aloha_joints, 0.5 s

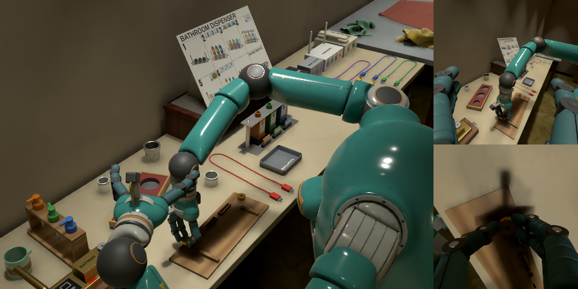R joints 113 25 -103 82 -77 63 -75, 474 41 54, 1 0 -100, 88 -48 1, 17, tips 0 -17 145, 12 16 146, -12 18 147. L joints 31 62 26 110 -48 71 -125, 427 259 422, 28 -96 -7, -96 -29 5, 126, tips 0 75 145, 12 -74 147, -12 -74 147. Torso joints 450. Base. Camera 50 902 969, 31 -78 -54, -93 -37 0
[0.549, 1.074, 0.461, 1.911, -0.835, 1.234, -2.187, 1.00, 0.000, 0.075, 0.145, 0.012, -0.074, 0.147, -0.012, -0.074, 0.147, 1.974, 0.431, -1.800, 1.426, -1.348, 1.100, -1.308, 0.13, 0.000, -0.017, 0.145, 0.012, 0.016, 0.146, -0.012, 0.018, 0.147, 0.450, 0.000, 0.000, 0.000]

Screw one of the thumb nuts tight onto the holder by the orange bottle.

[0.550, 1.074, 0.460, 1.913, -0.836, 1.232, -2.185, 1.00, 0.000, 0.075, 0.145, 0.012, -0.074, 0.147, -0.012, -0.074, 0.147, 1.988, 0.474, -1.793, 1.465, -1.341, 1.112, -1.313, 0.01, 0.000, -0.010, 0.143, 0.012, 0.011, 0.145, -0.012, 0.011, 0.145, 0.450, 0.000, 0.000, 0.000]
